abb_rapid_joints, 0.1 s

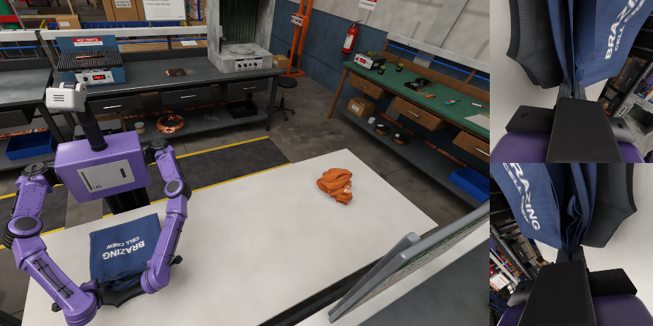R joints 95 7 56 45 9 -134 -9, 515 -111 900, -64 0 -76, 76 0 -64, 9. L joints 92 9 66 45 77 139 71, 515 110 901, -64 0 -77, -77 0 64, 8. Torso joints 728. Base. Camera 1043 197 1909, -65 36 -67, 43 90 7
T_ROB_R: MoveAbsJ [95.4,6.7,55.6,44.6,9.4,-134.4,-9.3], vmax, fine, tool0;
T_ROB_R: g_MoveTo 8.6;
T_ROB_L: MoveAbsJ [91.6,9.1,66.3,45.2,77.0,138.8,70.7], vmax, fine, tool0;
T_ROB_L: g_MoveTo 8.2;
Set_torso [728.1];
Set_base [0.0,0.0,0.0];

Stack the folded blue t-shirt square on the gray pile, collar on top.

T_ROB_R: MoveAbsJ [91.8,3.5,55.0,37.2,9.9,-136.5,-10.8], vmax, fine, tool0;
T_ROB_R: g_MoveTo 4.0;
T_ROB_L: MoveAbsJ [89.3,5.7,64.5,38.4,76.5,139.3,66.9], vmax, fine, tool0;
T_ROB_L: g_MoveTo 5.8;
